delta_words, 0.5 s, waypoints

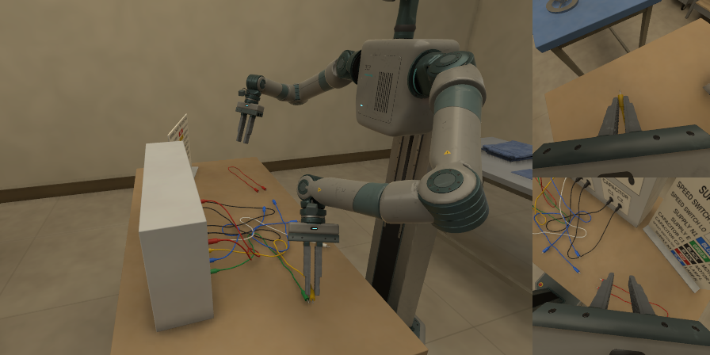R -103 401 1357, -23 94 -26, -75 0 67, 34. L 122 567 603, -3 82 -58, -100 0 5, 11. Base. Camera 646, 0 40 92, 100 -1 0

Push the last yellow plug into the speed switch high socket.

R left 1 down 1 away 1 L left 96 up 78 away 158 cw 33 close 11 B500500500
